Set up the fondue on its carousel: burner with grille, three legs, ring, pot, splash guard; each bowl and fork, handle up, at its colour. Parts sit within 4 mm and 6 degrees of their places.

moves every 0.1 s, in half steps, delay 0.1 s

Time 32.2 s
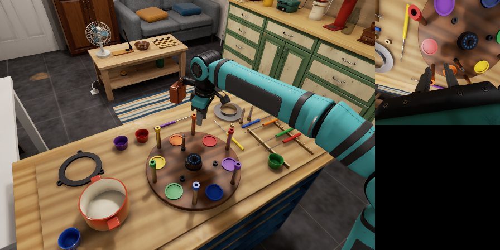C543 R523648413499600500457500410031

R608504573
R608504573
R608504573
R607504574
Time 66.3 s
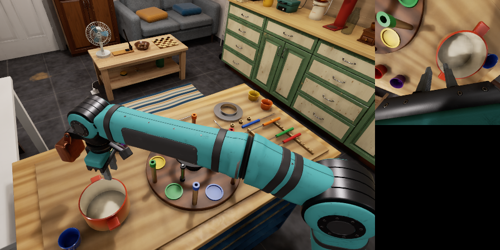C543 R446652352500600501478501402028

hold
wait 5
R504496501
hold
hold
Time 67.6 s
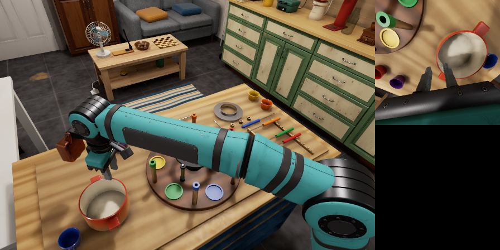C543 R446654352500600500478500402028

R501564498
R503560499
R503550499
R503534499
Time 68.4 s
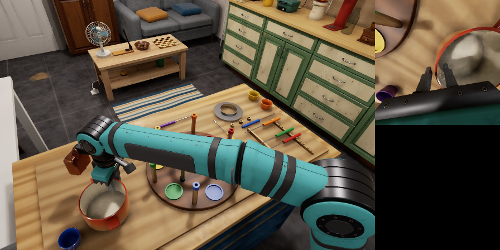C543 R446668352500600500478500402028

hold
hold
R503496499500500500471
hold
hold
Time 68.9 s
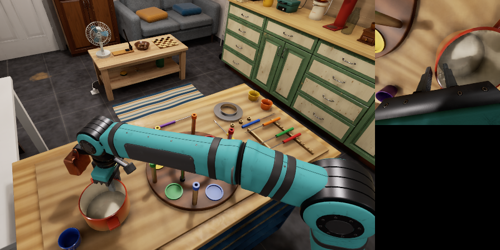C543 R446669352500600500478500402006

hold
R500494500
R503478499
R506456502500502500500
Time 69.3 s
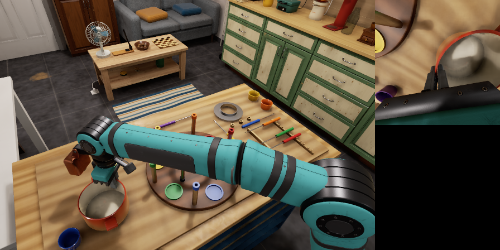C543 R446668352500600500479501402005

R519430503499512502500
R534412506496522502500
R552402512496532502500
R562410514496538502500
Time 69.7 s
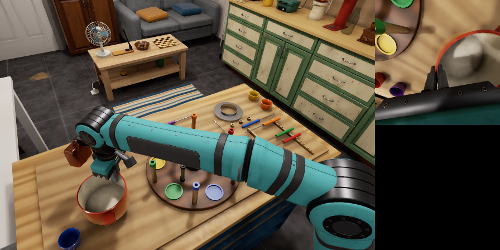C543 R450656354501600502468502405005

R568416516496542502500
R571422515496546502500
R571426515496546502500
R571428515496544502500
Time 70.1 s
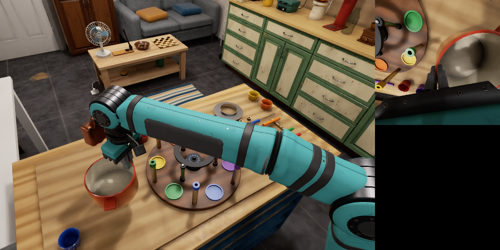C543 R462644357501600502443502418005

R573432516496544502500
R576436519498544503500
R577444517498544503500
R582454517498544503500
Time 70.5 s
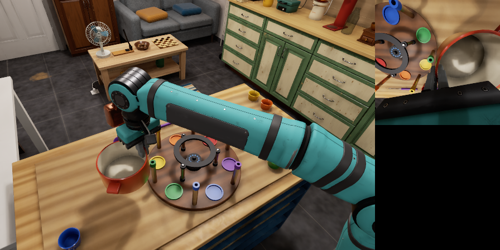C543 R475634360502600502423502436005

R586468518497544505500
R588482522497544505500
R591490526497544505500
R590496527498544503500
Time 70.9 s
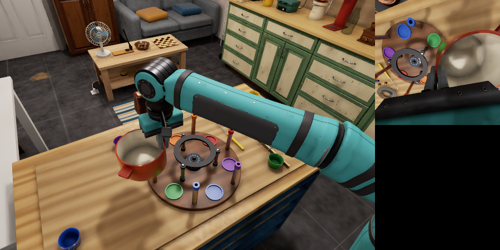C543 R490631363502600501409502460005

R590498527499544504500
R587498528499544504500
R587498528499544504500
R587498531499544504500
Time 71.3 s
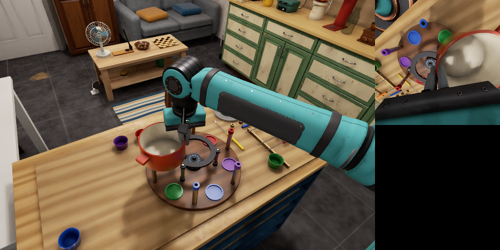C543 R506633368502600500401502486005

R586500532499544504500
R586500532501544506500
R583506530501542506500
R575512528502538504500
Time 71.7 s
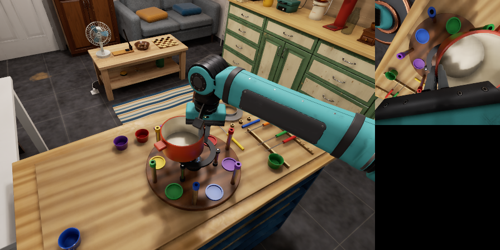C543 R521634374502600500401502514005

R555524519502528504500
R528532511502516504500
R509526504
hold
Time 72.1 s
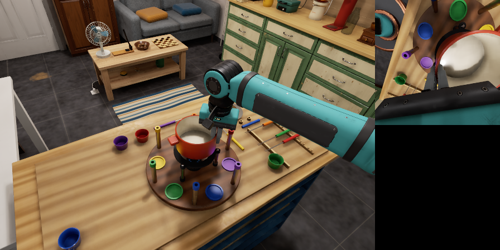C543 R528641376502600500404502527005

hold
R501490498501500506500
hold
R501492498502500508500
hold
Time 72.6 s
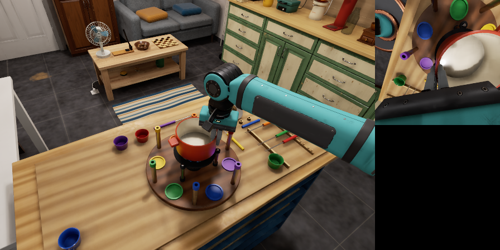C543 R528641376502600500404502527005

hold
hold
R500490500
hold
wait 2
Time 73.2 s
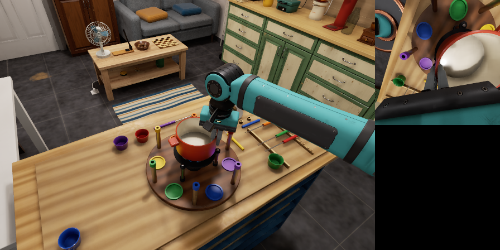C543 R528641376501600500404501526005

R500492500
R498492499
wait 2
R501490498503500507500
hold
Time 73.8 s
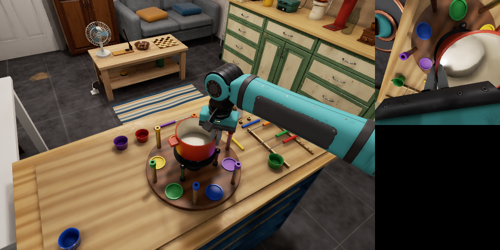C543 R528641376501600500404501526005

hold
R501494498501498506500
R499500497501494506500
R499502497501492506500
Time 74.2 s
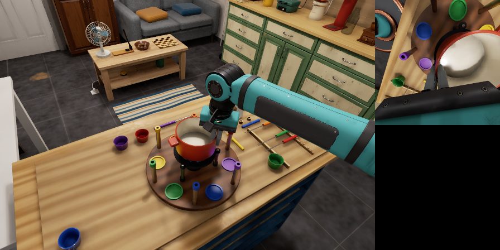C543 R528642376500600500403500525005

R499504497
R501504498
R501506498
R501506498
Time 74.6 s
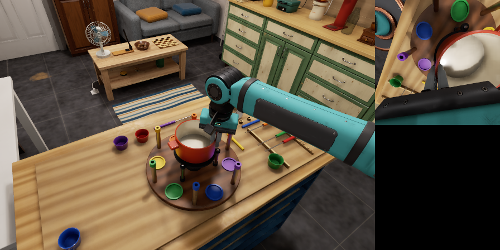C543 R528644376500600500403500523005

R500504500
hold
hold
R500500500502500501515
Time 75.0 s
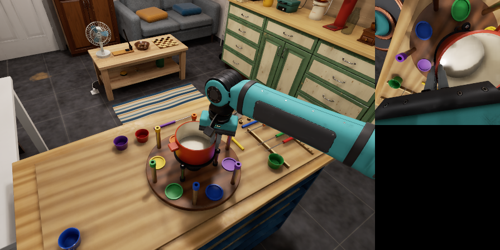C543 R528645376500600500403500523005

hold
hold
hold
R503498499499500502500
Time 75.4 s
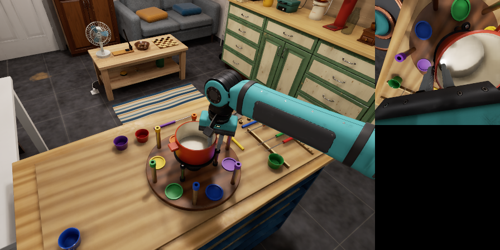C543 R527645376500600501403499523020

hold
hold
hold
R501476498
R501452498500500500505
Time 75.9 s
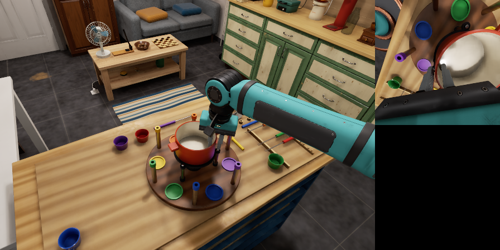C543 R528645376499600500403499523020

R503426502
R507420512500500500534
R517436547
R527462582500498500532
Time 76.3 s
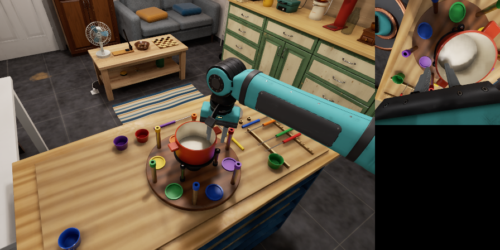C543 R528634378499600500403499523055

R535496611
R538520621500498500514
R540536622
R541542620501498498508
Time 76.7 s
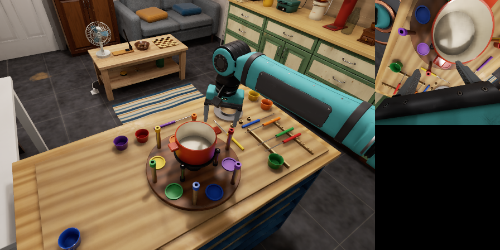C543 R534633396499600500402499522091

R540546619
R539550616501498498505
R539554616
R539554616503498499503
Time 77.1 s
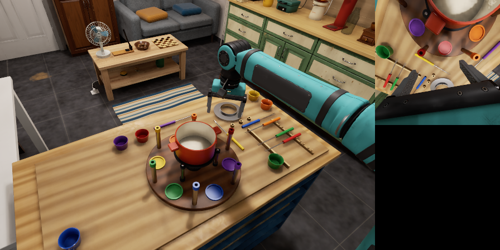C543 R541642417499600499402500521104

R537556615
R537558615
R537560612500498500500
R537560612
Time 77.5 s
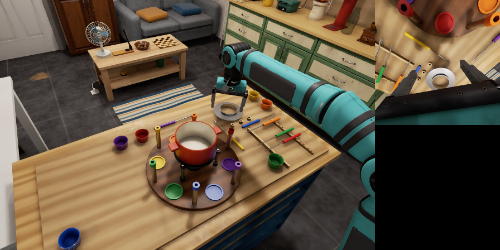C543 R548652438500600500402500520107

R537560612
R536556607
R529548588503498499500
R522536565
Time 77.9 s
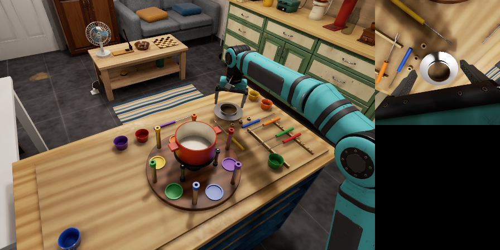C543 R554663458499600499402500519107

R512518536
R506506516
hold
hold
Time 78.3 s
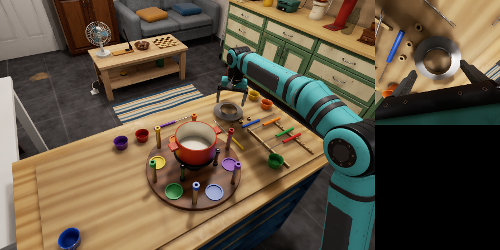C543 R557667465500600500402500519107

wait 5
R498496496
hold
hold
R499498497
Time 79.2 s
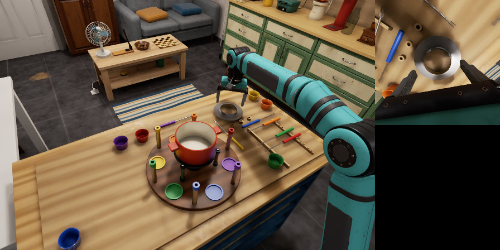C543 R556667465500600500402500519107

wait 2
R499514497
R499532497
R499548497
R499548497
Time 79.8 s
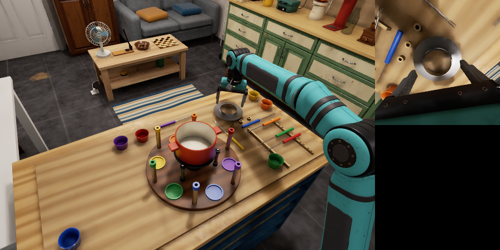C543 R556670464500600500402500519107

R501538496
R499524497
hold
hold
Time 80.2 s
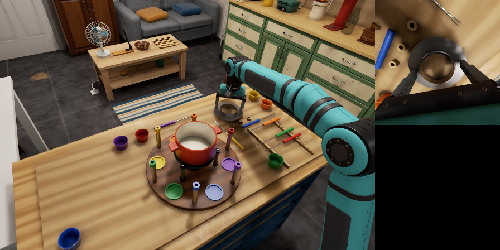C543 R556677464500600500402500519107

R501498498
hold
hold
hold
R499496497500500500460
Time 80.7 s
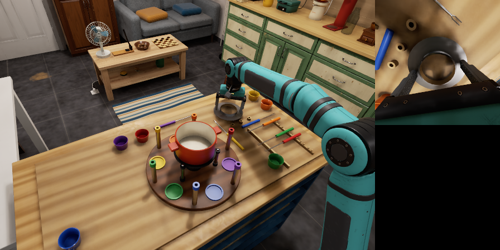C543 R556677464500600500402500519107

R499496497500500500460
R499496497500500500460
R499498497500500500460
R499494497500500500490
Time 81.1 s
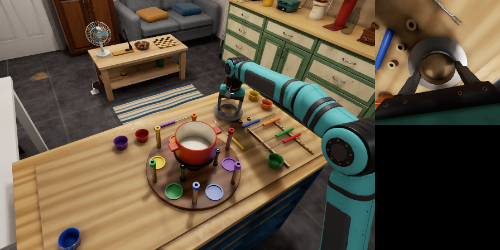C543 R556677464500600500402500519084

R499474494500500500490
R497448491500500500490
R486422470
R474408448
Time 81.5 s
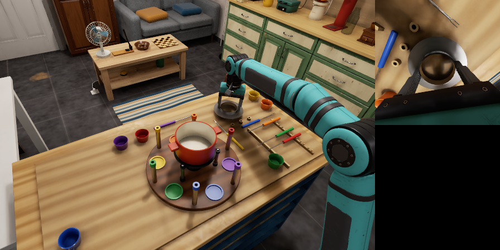C543 R556671463500600500402500519084

R462404423
R455404411
R452406405
R451410403500500500500
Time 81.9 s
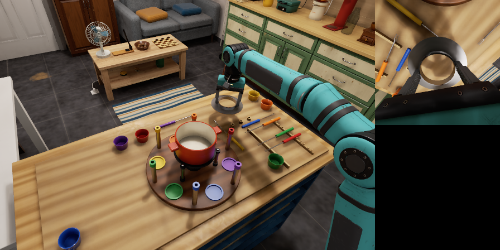C543 R548654449500600500402500519084

R452412402
R450414401
R451416399
R451420396
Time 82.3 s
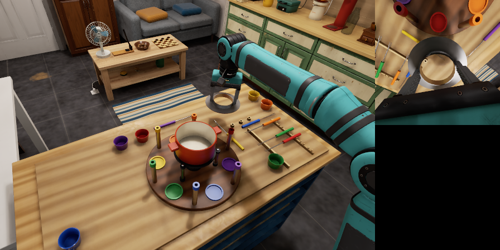C543 R539640432500600501402500519084

R448430392
R446442389
R443458382
R440472380
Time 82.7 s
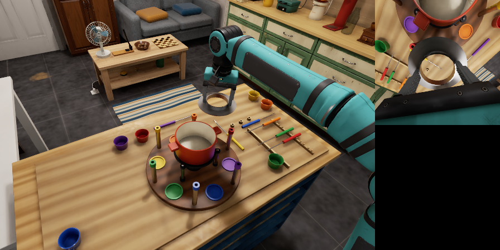C543 R530629413500600501402500519084

R437482378
R436486379
R436490379497500501500
R438494386
